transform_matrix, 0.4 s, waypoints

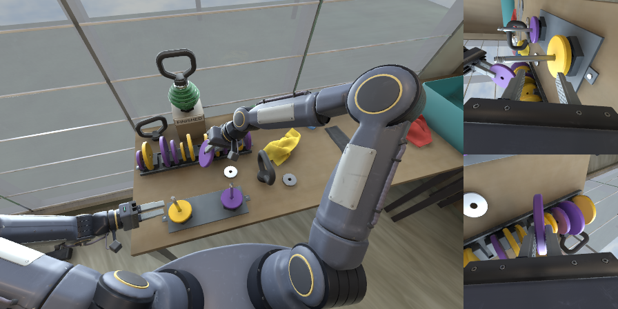R 499 -7 185, 22 53 -82, -6 84 54, 14. L 345 194 90, 26 -92 -30, -6 30 -95, 50. Base. Camera 46 -11 756, 59 -10 -80, -16 -99 0
right matrix: -0.973 -0.062 0.223 0.499 0.069 0.843 0.534 -0.007 -0.221 0.535 -0.815 0.185; gripper: 0.014
left matrix: -0.964 -0.060 0.259 0.345 -0.265 0.297 -0.917 0.194 -0.022 -0.953 -0.303 0.090; gripper: 0.050
base: 0.000 0.000 0.000

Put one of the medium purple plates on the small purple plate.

right matrix: -0.972 -0.020 0.233 0.425 0.197 0.464 0.864 -0.052 -0.125 0.886 -0.447 0.195; gripper: 0.000
left matrix: -0.964 -0.079 0.253 0.425 -0.242 0.650 -0.720 0.134 -0.108 -0.756 -0.646 0.115
